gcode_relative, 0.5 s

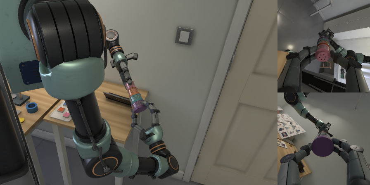R 361 -12 240, 1 90 45, 58 -37 72, 47, tips 0 -36 145, 12 28 146, -12 28 146. L 361 89 290, -1 -89 -46, -31 -43 85, 28, tips 0 22 144, 12 -23 146, -12 -23 146. Base. Camera 4 -591 804, 41 70 -58, 88 -46 7

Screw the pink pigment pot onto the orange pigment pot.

T1 G91 G1 X2.2 Y1.2 Z-0.9 A19.1 B49.8 C37.6 S31.7
T2 G91 G1 X-2.2 Y-1.0 Z-0.5 A16.6 B-51.4 C-36.1 S13.4
